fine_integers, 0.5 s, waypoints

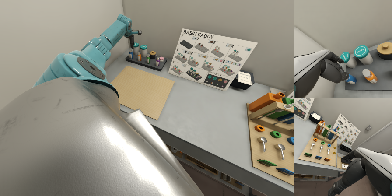R 460 -391 262, 0 -1 -100, 100 0 0, 96, tips 15 -12 123, 21 106 124, 4 106 125. L 449 764 127, 3 1 -100, -53 -85 -2, 22, tips 15 -38 124, 21 -95 127, 5 -56 125. Base. Camera 106 59 537, 32 47 -82, 83 -56 0
46041,-39132,26191,22159,22190,-42,9600,1503,-1201,12308,2121,10563,12425,404,10632,12533,44922,76412,12664,-30035,8561,-401,2242,1507,-3779,12377,2095,-9473,12734,453,-5568,12464,0,0,0

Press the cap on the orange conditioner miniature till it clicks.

46043,-39136,26186,22162,22195,-42,9600,1500,-1198,12309,2123,10560,12426,403,10630,12534,45701,75113,12690,-30037,8570,-405,920,1607,-4783,11969,2079,-9422,12722,453,-5321,12364,-13,21,1
